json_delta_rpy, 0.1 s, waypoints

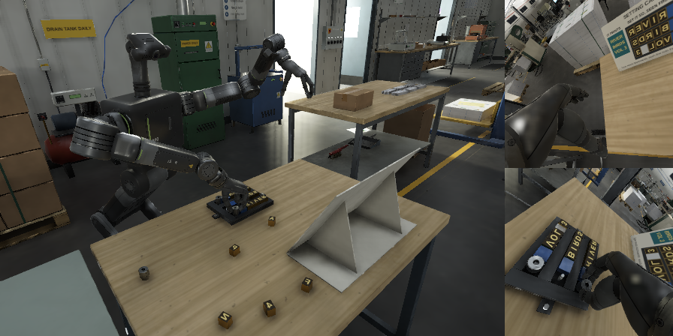R 490 -103 43, -1 -1 -100, 50 87 -1, 17, tips 16 31 124, 24 63 125, 6 62 126, -10 42 56, -22 42 51. L 540 338 357, 0 0 -100, -100 1 0, 96, tips 15 12 123, 21 -106 124, 4 -106 125, -13 -107 122, -28 -104 102. Base. Camera 980 -852 612, -44 79 -42, 88 47 -4

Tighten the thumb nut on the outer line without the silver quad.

{"right": {"position": {"x": 0.6, "y": 1.2, "z": 0.3}, "rotation": {"roll": -0.1, "pitch": 0.0, "yaw": -39.1}, "grip": 0.04, "thumb": {"thumb_x": 1.8, "thumb_y": 21.8, "thumb_z": -7.9}, "index": {"index_x": -1.7, "index_y": -10.1, "index_z": -3.1}, "middle": {"middle_x": -0.6, "middle_y": -11.9, "middle_z": -5.0}, "ring": {"ring_x": 0.4, "ring_y": -1.2, "ring_z": 1.1}, "little": {"little_x": 0.4, "little_y": 0.0, "little_z": -0.2}}, "left": {"position": {"x": 0.6, "y": 0.7, "z": -0.4}, "rotation": {"roll": -0.2, "pitch": 0.1, "yaw": 0.5}}, "base": {"forward": 0.7, "left": 0.1, "turn_left": 0.0}}
